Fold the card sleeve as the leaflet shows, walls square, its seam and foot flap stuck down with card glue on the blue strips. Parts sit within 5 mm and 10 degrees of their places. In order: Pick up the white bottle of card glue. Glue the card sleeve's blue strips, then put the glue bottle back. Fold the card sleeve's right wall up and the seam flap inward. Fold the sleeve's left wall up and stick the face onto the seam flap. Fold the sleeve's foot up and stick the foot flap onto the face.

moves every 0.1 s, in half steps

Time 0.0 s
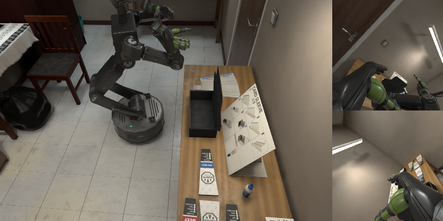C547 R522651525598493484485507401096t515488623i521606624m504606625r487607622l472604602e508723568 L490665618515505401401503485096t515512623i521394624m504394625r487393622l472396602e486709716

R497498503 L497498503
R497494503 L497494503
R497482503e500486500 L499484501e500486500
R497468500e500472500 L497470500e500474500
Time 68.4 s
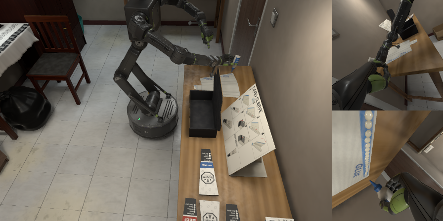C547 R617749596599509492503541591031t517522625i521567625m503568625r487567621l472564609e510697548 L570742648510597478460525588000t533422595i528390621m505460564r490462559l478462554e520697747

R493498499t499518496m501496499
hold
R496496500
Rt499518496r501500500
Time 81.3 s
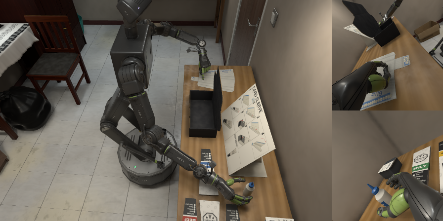C547 R581752359598519511511500401068t515505625i521588626m504588626r487589621l473590609e471729421 L559771594503599485483515597000t533422595i529389621m505460564r490462559l478462554e488701638

R449438493 L500504544504518501500i499510503
R449430498498500501500 L501504535504514501500
R440430515487500513500 L500504521i499509503
R431434539473496526500
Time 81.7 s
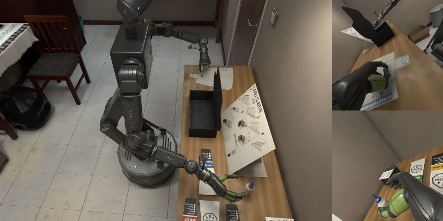C547 R570739359597523510511497401068t515505625i521588626m504588626r487589621l473590609e451724410 L560771600501599485492515598000t533422595i529390621m505460564r490462559l478462554e491701636

R425436554467490534500 L497494503
R429440559466484536500 L497482499e499484509
R434444561467476540500e427374437 L499464496502502499500e498476513
R437450565467470542500e440384457 L498450494i501499500
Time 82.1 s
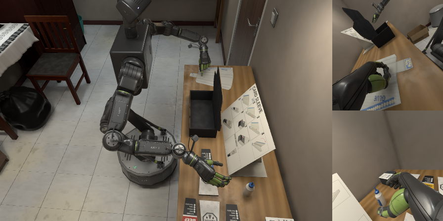C547 R554728372585551510525478406068t515505625i521588626m504588626r487589621l473590609e431701396 L560767600501599486493514599000t533422595i528398624m505460564r490462559l478462554e491699637

R442458567467462540500e448400475 L491448480497500499500i501494498
R448462567466456538500e456416487 L486452463494498500500i501493498
R455468563469452535500e464428493 L485460452492496501500i501494498
R463476556474452530500e472452499 L485466452491496499500i500497499
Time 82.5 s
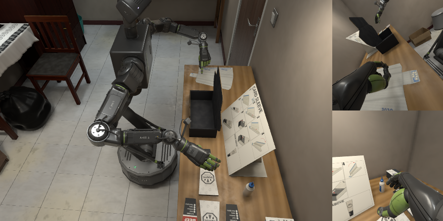C547 R542723388561577518559471425068t515505625i521588626m504588626r487589621l473590609e422683392 L557758593502598482492518598000t533422595i529391622m505460564r490462559l478462554e488694641

R469480554474450525500e478482505 L483468449489498499500
R472486555475446521500e483498507 L483466447489498499500
R473492559476444518500e491502505 L484470451489498499500
R475498565476438516500e500500500 L488480470
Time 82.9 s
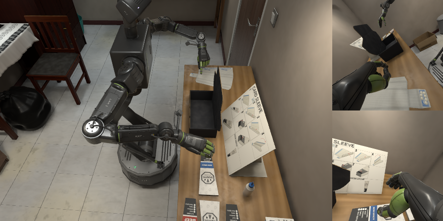C547 R535721400538590523587473459068t515505625i521588626m504588626r487589621l473590609e418681393 L554751582503597475490525596000t533422595i529390621m505460564r490462559l478462554e486693642

R477502571475432512500e508504498
R479504572475430508500e512518498 L500498500
R481510571479430507500e520530498
R483514571482428502500e529540499
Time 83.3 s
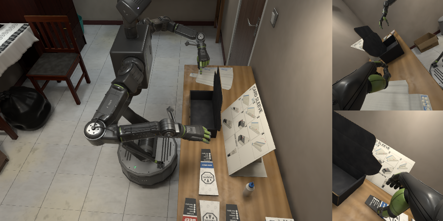C547 R529723416520596521597477512068t515505625i521588626m504588626r487589621l473590609e421684393 L554750580503597474490526596000t533422595i529390621m505460564r490462559l478462554e485693643

R484516573484426497500e535540499
R486520572489426493500e540522493
R487522571491426490500e548498485
R487526571493428485500e551484481
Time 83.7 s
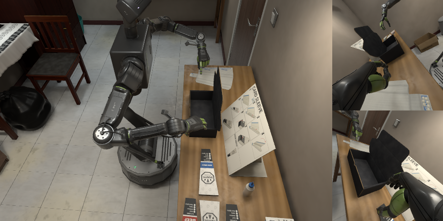C547 R525727431513597520574477563068t515505625i521588626m504588626r487589621l473590609e429688391 L554750580503597474490526596000t533422595i529390621m505460564r490462559l478462554e486693643

R490524566495432485500e554472478
R495514542499458490500
hold
R496500501
